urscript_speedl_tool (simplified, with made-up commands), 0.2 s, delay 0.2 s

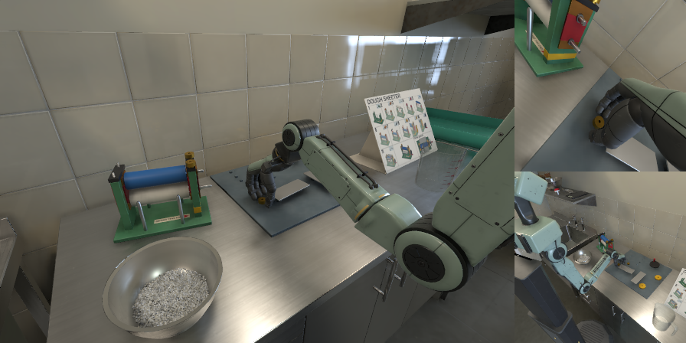R 8 419 653, 0 100 0, -63 0 78, 37, tips 19 28 149, 27 84 150, 6 84 149, -16 85 146. Base. Camera 448, -1 45 89, 100 2 0

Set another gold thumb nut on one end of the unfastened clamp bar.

speedl(in_tool([0.000, 0.000, 0.000, 0.00, 0.00, 0.00]), a=5)
rq_move(216)
set_thumb([0.000, 0.019, 0.000])
set_index([0.000, -0.025, -0.002])
set_middle([0.000, -0.023, -0.002])
set_ring([0.000, -0.017, 0.000])
set_base([0.000, 0.000, 0.00])
